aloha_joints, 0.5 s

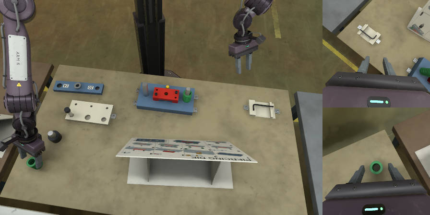R joints 68 57 -119 46 -24 -2 -41, 536 -659 61, 36 -36 -86, -71 -71 0, 70. L joints 88 70 -125 123 -35 -44 -47, 435 279 154, 50 8 -86, 15 -99 0, 40. Torso joints 915. Base. Camera 888 -227 902, -45 13 -89, 29 96 -1
[1.530, 1.229, -2.185, 2.153, -0.604, -0.764, -0.813, 0.36, 1.183, 1.001, -2.075, 0.796, -0.416, -0.026, -0.713, 0.63, 0.915, 0.000, 0.000, 0.000]

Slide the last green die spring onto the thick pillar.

[1.530, 1.230, -2.185, 2.154, -0.603, -0.765, -0.814, 0.36, 1.121, 0.934, -2.067, 0.679, -0.389, 0.025, -0.700, 0.27, 0.915, 0.000, 0.000, 0.000]
